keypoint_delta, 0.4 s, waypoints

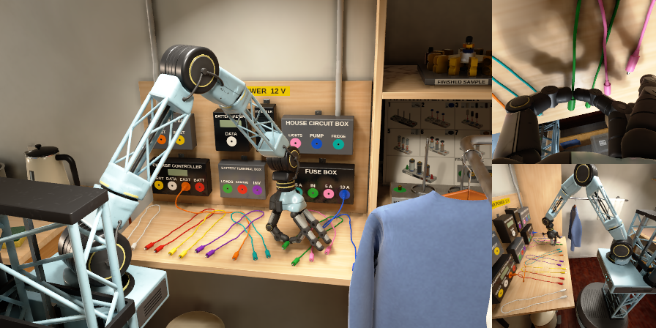R 103 801 1387, 4 98 -18, 88 -12 -46, 0, tips 0 -15 157, 30 118 163, 0 9 160, -30 115 165. Base. Camera 836, -2 35 94, 100 5 0

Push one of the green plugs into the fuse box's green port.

R502489502499501499499501499t500501500i500498501m500496497r500503497 B500500500
